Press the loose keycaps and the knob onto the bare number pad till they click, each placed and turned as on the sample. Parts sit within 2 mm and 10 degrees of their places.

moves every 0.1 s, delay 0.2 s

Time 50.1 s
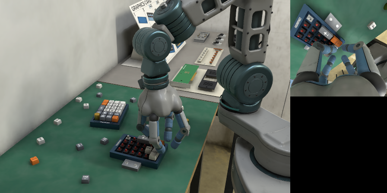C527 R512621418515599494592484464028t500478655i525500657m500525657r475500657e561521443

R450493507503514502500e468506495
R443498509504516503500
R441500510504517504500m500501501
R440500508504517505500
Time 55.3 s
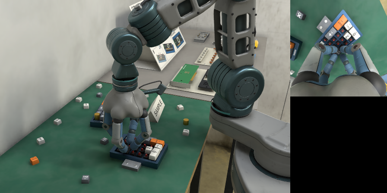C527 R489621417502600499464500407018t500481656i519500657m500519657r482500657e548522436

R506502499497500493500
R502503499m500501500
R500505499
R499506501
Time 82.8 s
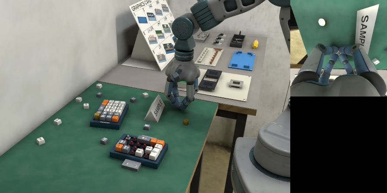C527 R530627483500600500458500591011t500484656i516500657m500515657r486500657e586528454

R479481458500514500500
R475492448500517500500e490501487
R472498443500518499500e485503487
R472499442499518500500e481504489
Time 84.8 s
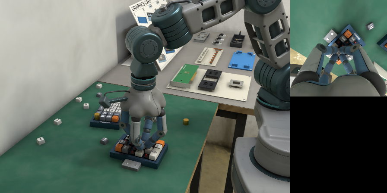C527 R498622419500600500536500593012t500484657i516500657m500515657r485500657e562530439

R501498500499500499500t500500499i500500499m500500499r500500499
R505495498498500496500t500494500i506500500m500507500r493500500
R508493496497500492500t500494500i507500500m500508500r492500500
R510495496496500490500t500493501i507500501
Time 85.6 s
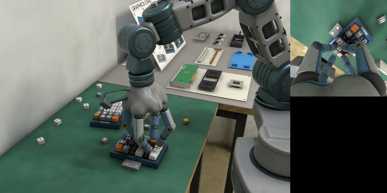C527 R503620417514599494536500593032t500474657i526500657m500526657r475500657e559531441

R499506501
R498509501
R498511501i503500501
R499510501i506500503
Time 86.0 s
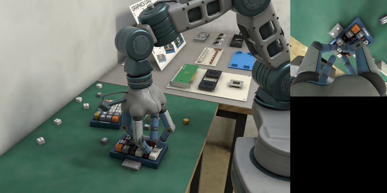C527 R503621417515599494536500593033t500474657i523500656m500526657r474500657e557532442

Ri509500504
R502507500i512500506
Ri513500506
R502506500t500504500i507500506m500496500r504500500
R497499501500499499500i505500504
R490492503500497500500t500504500i504500504m500496500
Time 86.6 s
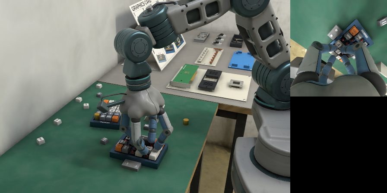C527 R502622417514599494536501593033t500474657i519500653m500526657r474500657e556532441

R474488508501494504500t500504500i501500502m500496500r504500500
R460488512502490507500t500504500i497500501m500496500r504500500
R449493514503486510500t500504500i496500500m500496500r504500500
R442498516504484512500t500504500i496500500m500496500r504500500e475512495
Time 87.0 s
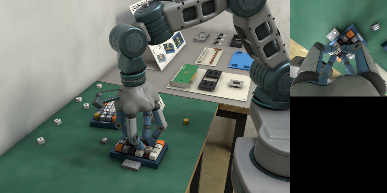C527 R496619419512599495531501595024t500479657i522500657m500522657r478500657e554532442

R439500517505483512500t500504500i495500500m500496500r504500500e474514495
R439500517506482512500t500505500m500496500r504500500e470514494
R438500517507482513500t500505500i496500500m500496500r504500500e470513494
R439500517507482513500t500505500i495500500m500496500r504500500
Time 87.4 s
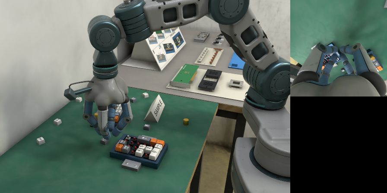C527 R472617426498600501509499600015t500484657i518500657m500517657r483500657e542537440

R442501517508482512500t500505500i495500500m500496500r504500500
R447501515509483512500t500505500i495500500m500496500r504500500
R456503512510484511500t500505500i495500500m500495500r505500500
R465506510509486510500t500505499i494500499m500495500r505500500
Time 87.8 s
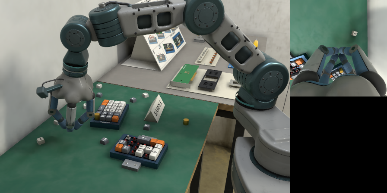C527 R446618433481598507484490598005t500489658i513500658m500513657r487500657e529543439

R476509507507490508500i493500499m500494500r506500500
R486509505505494505500t500505498i494500497m500496498r505500498
R494506502503497503500t500507497i491500496m500493496r508500496
Ri491500495m500492495r508500495
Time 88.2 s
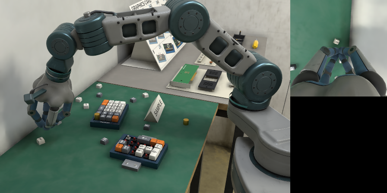C527 R430620438466593513467475591002t500490659i512500659m500511659r488500659e522546437

hold
hold
R495506494i492500496
R491512489m500493497
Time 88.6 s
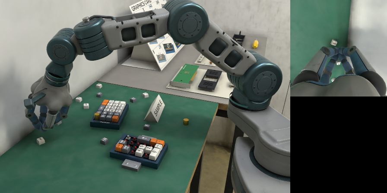C527 R429621438464592514465472589001t500491659i511500659m500510658r488500659e522547437

R491512489
R494506493t500506497r507500497
R497504497i493500496
R499505499t500505497e500507500
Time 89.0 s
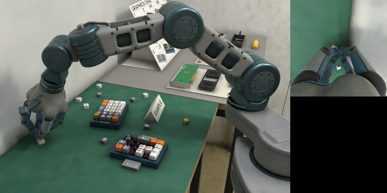C527 R426625435464592515465472589001t500491659i511500659m500510659r488500659e518550435

R503505499t500507496i490500495m500491495r509500495e502504500
R506505498t500510494i486500492m500487493r513500493
R510505496t500511494i484500491m500485492r514500492
R514504495t500511494
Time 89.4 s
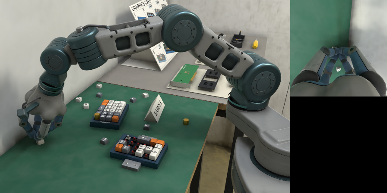C527 R425626434463592515466472590000t500491659i512500659m500510659r489500658e518551434

R513504495
R509504497i484500491r515500492
R505502498t500511494
R503499499i484500492r514500493
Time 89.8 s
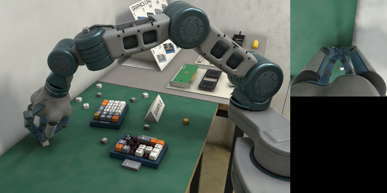C527 R430626432463592515466472590000t500491658i511500658m500510658r489500658e522549434

R502495499t500505496i491500494m500493495r507500495
R501491500t500492499i504500498m500506498r495500498
R500492500499499498500t500482501i513500499m500515499r487500499
R500496500499497495500t500485500i514500500m500515500r487500500
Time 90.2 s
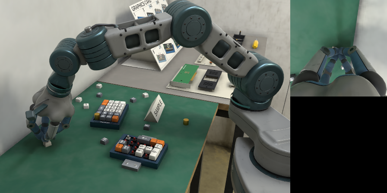C527 R431625432463592515465472590000t500491658i511500659m500510658r489500658e523548434

R500498500498493490500t500490500r489500501
R501498500497490484500
R500500500496487480500i502500500
R499502499495486480500
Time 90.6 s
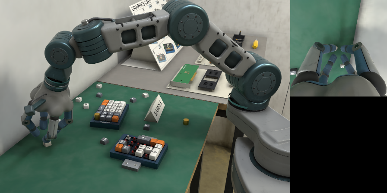C527 R431623432470595511459476588029t500475658i524500658m500524657r477500657e520548435

R499502500495489484500
R500502501496493489500
hold
hold
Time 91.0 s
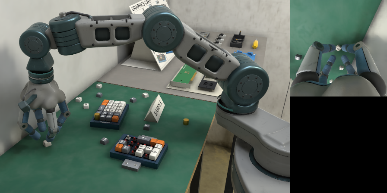C527 R432623431495600502439496579032t500475657i525500658m500526658r474500658e507553436

hold
R500500500500499500500
hold
R500500500500500500500
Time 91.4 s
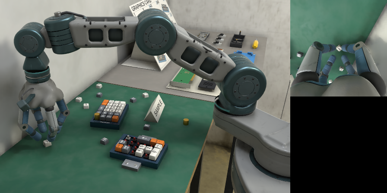C527 R432623431500600500437500578032t500475657i525500658m500526658r474500658e504554437

R499501500t500501500i498500500m500499500r502500500
R499510499500502500500t500504499i493500498m500494498r506500498
R498518498500503500500t500505500i495500500m500495500r505500500e498510500
R499516499t500505500i495500500m500495500r505500500
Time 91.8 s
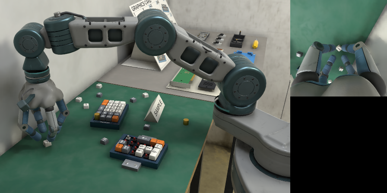C527 R432624431500600500437500578031t500475657i525500658m500525658r475500658e504554437

R499508501500501500500t500504501i496500501m500497501r504500501
R500503500t500505500i495500500m500496500r505500500
Rt500501500i499500500m500499500r501500500
Rt500504498i494500497m500494497r506500497
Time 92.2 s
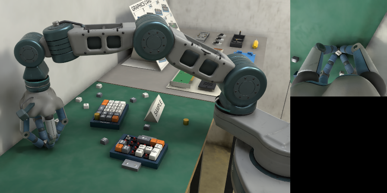C527 R432630431500600500439500579020t500481658i519500658m500520657r481500658e503558437

Rt500506497i490500495m500490495r510500495
Rt500508496i487500494m500487494r513500494
Rm500490496
Ri489500495
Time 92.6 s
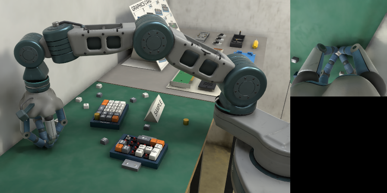C527 R431630431500600500439500579012t500484656i515500656m500516656r484500656e503558437

hold
R501499500
R501495500500497500500
R502489500500493500500
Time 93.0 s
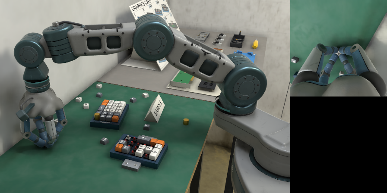C527 R431630431500600500439500579011t500485656i515500657m500515656r485500657e503558437

R505483499500484500500
R510479497500474500500
R517478495500465500500
R524481494500459500500e522487503
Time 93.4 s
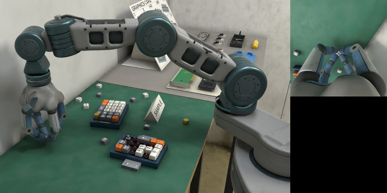C527 R433624431500600500426500567011t500485656i515500657m500515656r485500657e505555437

R529487493500456499500e526487503
R532494492500455499500e529488503
R532498490500455499500
R533499491500455499500
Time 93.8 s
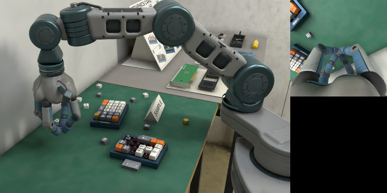C527 R444617428500600500401500512011t500485656i515500657m500515656r485500657e514549438

R533500491500455499500
R533500491500455499500
R533499492499455499500e529491502
R533499492499455500500
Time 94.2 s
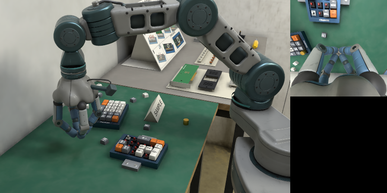C527 R458617424500600500415500447011t500485656i515500657m500515656r485500657e527543438

R533500492500455500500
R532500491500455499500
R532500491500455499500
R533500491500455499500
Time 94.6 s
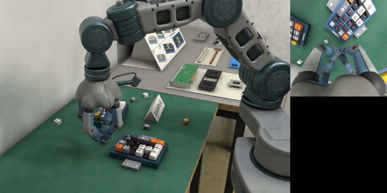C527 R473617420499600500467500406011t500485656i515500657m500515656r485500657e540538439

R534500491500455500500
R533500491500455500500
R531500492500455500500e524493499
R527502493501456499500
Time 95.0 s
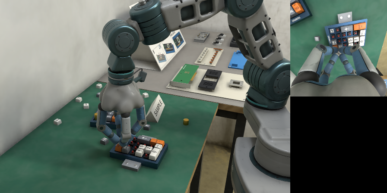C527 R487617416499600500534500406011t500485656i515500657m500515656r485500657e551532439

R523504494501459499500
R518506495500464499500
R512506497500473500500
R507505498500483500500
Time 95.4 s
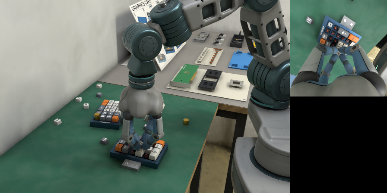C527 R498619413500600500583500444011t500485656i515500657m500515656r485500657e560529439

R503503499500492499500
hold
hold
R500502500t500504499i491500496m500492496r508500496
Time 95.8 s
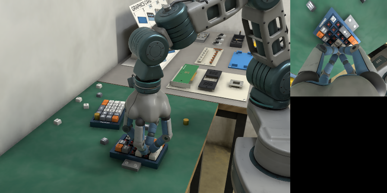C527 R501620413500600500593500464011t500485656i515500657m500515656r485500657e562528439

R500504500t500501500i497500499m500497499r503500499
Rt500499500i501500500m500501500r499500500
R500501500500500501500t500497499i503500500m500503500r497500500
R500499500t500496500i504500500m500504500r496500500
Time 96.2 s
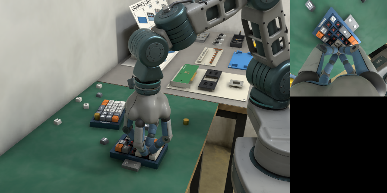C527 R501621413501600500593500464012t500484657i515500657m500516657r484500657e562528439

R501498500499500499500t500501500i500500499m500500499r500500499
R505495498498500495500t500494500i507500500m500507500r493500500
R508493496497500492500t500493500i508500500m500507500r493500500
R510496496496500490500t500492501m500507501r493500501
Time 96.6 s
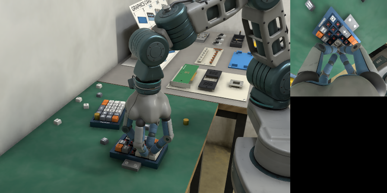C527 R501621413500600500593500464018t500481657i518500657m500519656r481500657e562528439

R509500497496500490500m500504501
R505502498497500493500m500502501
R502503499r499500500
R500505500
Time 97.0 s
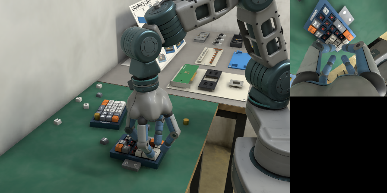C527 R506619411514599494592485464032t500474657i526500657m500525657r475500657e558529440

R498506501
R497509502
R497511502t500497501
R499510501
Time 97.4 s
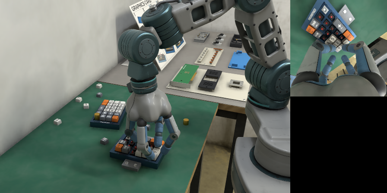C527 R505621411515599494592483464031t500476656i526500657m500526657r474500657e557529440

R501508500t500491504
Rt500489505
Rt500487506
R501506500t500494505i496500500m500495500r504500500
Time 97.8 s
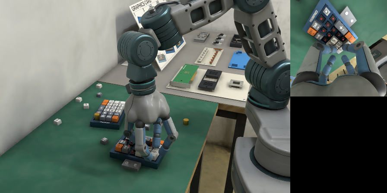C527 R504622411514599494592484464026t500481654i527500657m500526657r474500657e556530440

R497500503500501499500t500497504e499504500
R490493506501502500500t500498503i501500500m500495500r504500500
R478489513502505503500t500501502m500495500r505500500
R466488520503509506500t500505500i503500500m500495500
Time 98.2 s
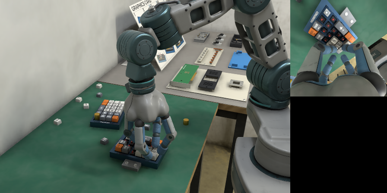C527 R503621412515599494592484463024t500479657i524500657m500522658r477500657e556530440

R457493526505512509500t500505500i501500500m500495500r505500500
R452498529506514511500t500505500m500495500r505500500
R449500530505515512500t500505500m500495500r505500500
R448500531505515513500t500505500m500495500r505500500e484510501
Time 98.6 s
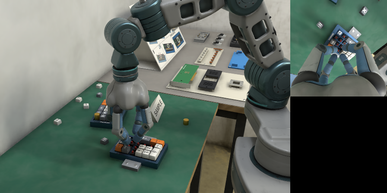C527 R490617420506600497588493452016t500483657i527500657m500518658r481500657e552531441

R448500531504515514500t500505500m500495500r505500500e481513501
R448500530504516514500t500505500m500495500r505500500
R447500531503516515500t500505500m500495500r505500500
R447501530502515515500t500505499m500494499r506500499
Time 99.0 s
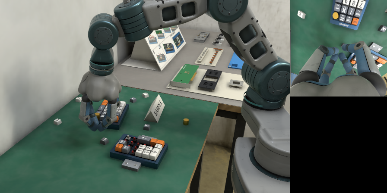C527 R465617434487599505572513432004t500489658i527500657m500512658r487500658e544535442

R451500529501514515500m500495499r507500499
R455501526501514515500t500504498i496500499m500494497r506500497
R463504522501514514500t500505497i494500498m500493496r508500496e487515502
R471507517500512513500t500504499i496500500m500496498r507500498
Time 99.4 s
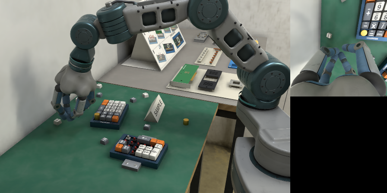C527 R443617447469594511552527419000t500491658i527500657m500510659r488500659e534540444

R480509512500508510500i497500501m500496499
R488509507500505507500t500503499i498500501m500497499r506500498
R494506503500503504500i496500501
R499502501i495500500
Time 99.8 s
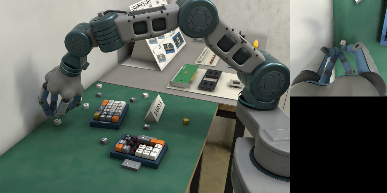C527 R431620454457589517534533412000t500491659i522500657m500510659r488500660e529546445

Ri495500500
Ri495500500
R501501501t500503499i495500500
R501506506i495500500
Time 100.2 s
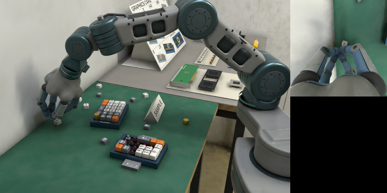C527 R430621454455588517532534411000t500491659i517500657m500509659r488500660e529547445

R501511512i495500500
R501511513t500502498i494500499
R501507509i493500499r505500497
R501505504i492500499r505500498
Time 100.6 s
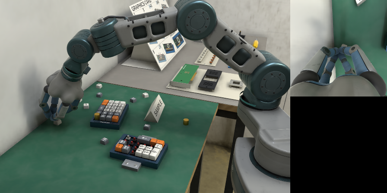C527 R431625458455588518532534411000t500491659i514500659m500510659r488500660e529547446

R501505501t500502498i494500498m500497498r504500497
R503505499t500505497i493500496m500493496r509500495
R506505497t500505497i494500496
R512505495
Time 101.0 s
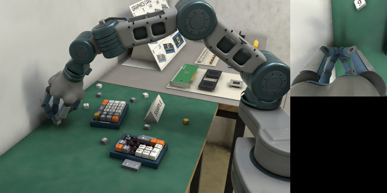C527 R431626459455587517532534411001t500490658i511500659m500510659r487500659e529548447

R517504494t500504498i495500497r508500496
R519504493
R517504493t500503498
R514504494
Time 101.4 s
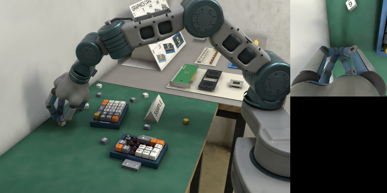C527 R436626457454587518532534412000t500491658i511500658m500509658r488500659e533546446

R510503496i495500498m500494497
R506501498i496500498r507500496
R502499499t500503498m500495496
R501495499t500498499i501500498m500501498r501500497
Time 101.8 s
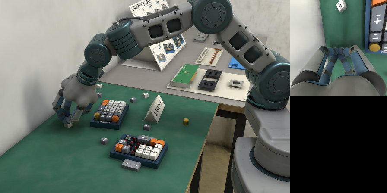C527 R441626456454587518532534412000t500490658i512500658m500509658r488500659e537543446

R500492499t500488500i509500499m500511499r491500499
R500493500499502499500t500482500i514500500m500517500r485500499
R500496500497504498500m500516500r486500500
R499498500493510496500t500492500m500510500r491500500e493505502
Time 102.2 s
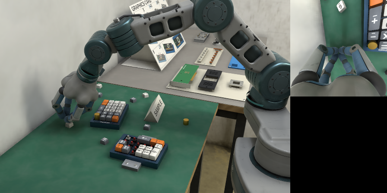C527 R441624455455588517532534411011t500484657i516500657m500514657r484500657e538542445

R499498500489517494500
R499499500486523491500i501500500m500501500
R500500501485528489500t500501500
R500500500486530487500m500499500r501500500
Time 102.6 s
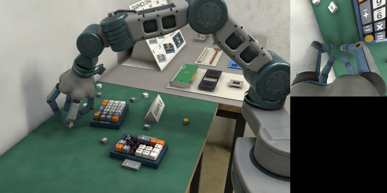C527 R442623455465593514516520403035t500473657i526500658m500527657r473500658e535544446

R499501500487531487500
R498502500490529487500e471517505
R499501501492526488500t500501500i499500500m500499500r501500500
R499501501495519491500
